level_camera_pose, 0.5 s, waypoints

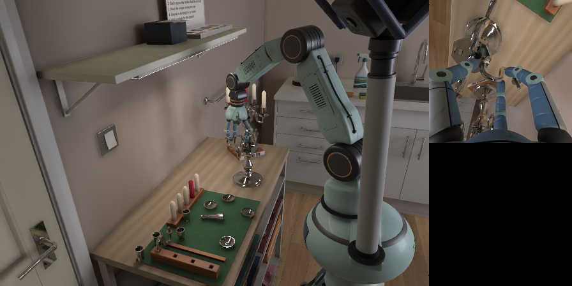R 66 567 1236, -6 100 4, -88 -7 47, 42, tips 0 -52 146, 15 9 148, -15 9 148. Base. Camera 775, -2 43 90, 100 4 0
R517642559494600504412493547042t500500500i500500500m500500500 B500500500

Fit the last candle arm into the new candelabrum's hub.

R516634558495600503412494548042t500501501i501500499
